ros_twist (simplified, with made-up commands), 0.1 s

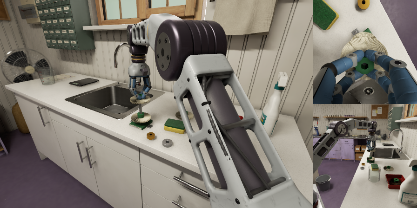R 987 76 156, -1 1 -100, -17 98 1, 0, tips 19 -8 146, 18 7 147, -18 9 146, -18 -9 147. Base. Head -14 24. Camera 331 167 407, 88 -23 -41, -25 -97 0

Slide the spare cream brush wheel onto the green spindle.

twist: {linear: {x: 0.000, y: 0.000, z: -0.026}, angular: {x: 0.00, y: 0.00, z: 0.00}}
gripper: {position: 0.000}
thumb: {thumb_x: 0.000, thumb_y: 0.000, thumb_z: 0.000}
index: {index_x: 0.000, index_y: 0.000, index_z: 0.000}
middle: {middle_x: 0.000, middle_y: 0.000, middle_z: 0.000}
ring: {ring_x: 0.000, ring_y: 0.000, ring_z: 0.000}
cmd_vel: {linear: {x: 0.000, y: 0.000}, angular: {z: 0.00}}
head: {pan: 0.00, tilt: 0.00}
